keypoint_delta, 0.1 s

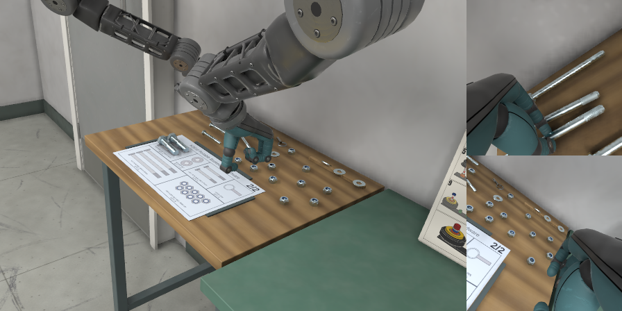R 46 439 793, 0 100 0, 79 0 61, 22, tips 16 21 106, 17 73 108, 6 43 74, -10 40 66. L -25 550 1329, 0 100 0, -76 0 -65, 0, tips 15 -37 124, 17 -57 126, 6 -44 70, -10 -40 62. Base. Camera 568, 3 46 89, 100 -5 0

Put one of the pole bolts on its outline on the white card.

R500500500496500498503500503t500500500i500500500m500500500r500500500 L496476492t501490497i502511496m500500497r500500497 B500500500
